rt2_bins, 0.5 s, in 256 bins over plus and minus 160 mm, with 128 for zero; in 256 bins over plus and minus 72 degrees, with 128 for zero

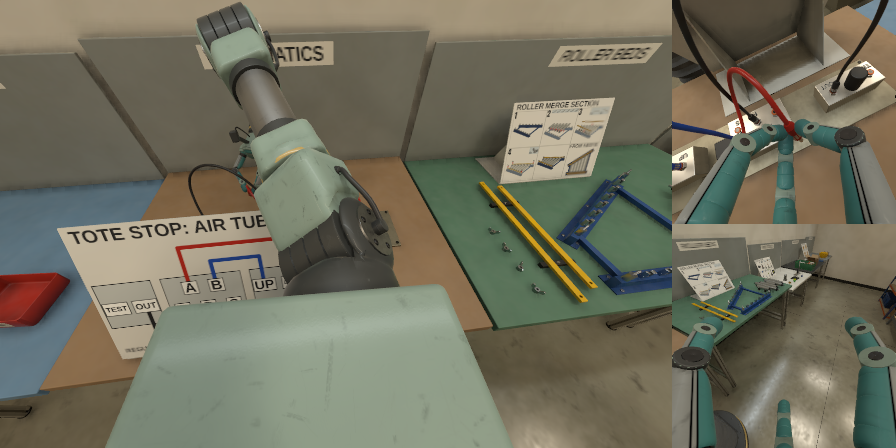R 316 -361 438, 83 43 -35, 28 -87 -40, 142, tips 0 -82 147, 71 41 147, -71 41 147. L -161 588 156, -17 -72 -67, -98 3 21, 6, tips 0 22 146, 4 -1 146, -6 -1 147. Base. Head 85 49. Camera 26 78 570, 6 65 -76, 100 -9 0

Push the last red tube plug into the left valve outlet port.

0 128 128 128 128 128 128 0 128 128 128 128 128 128 128 128 128 152 105 101 99 113 108 230 128 128 128 128 128 127 128 128 128 128 128 128 128 128
